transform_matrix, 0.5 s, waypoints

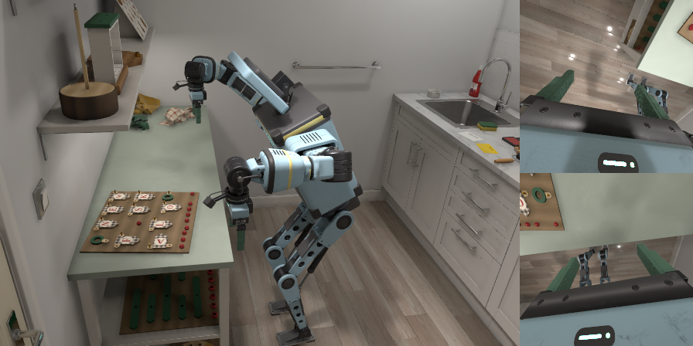R 443 -230 290, 0 0 -100, 1 -100 0, 104. L 428 579 214, 0 0 -100, 0 -100 0, 110. Base. Camera 649 1609 977, -24 -85 -47, -97 25 4
right matrix: 1.000 0.010 0.001 0.443 0.010 -1.000 0.001 -0.230 0.001 -0.001 -1.000 0.290; gripper: 0.104
left matrix: 1.000 0.001 0.001 0.428 0.001 -1.000 0.000 0.579 0.001 0.000 -1.000 0.214; gripper: 0.110
base: 0.000 0.000 0.000

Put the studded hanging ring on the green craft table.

right matrix: 0.863 0.505 -0.001 0.505 0.505 -0.863 -0.005 -0.144 -0.004 0.004 -1.000 0.131; gripper: 0.061
left matrix: 1.000 0.001 0.000 0.428 0.001 -1.000 0.000 0.579 0.000 0.000 -1.000 0.214
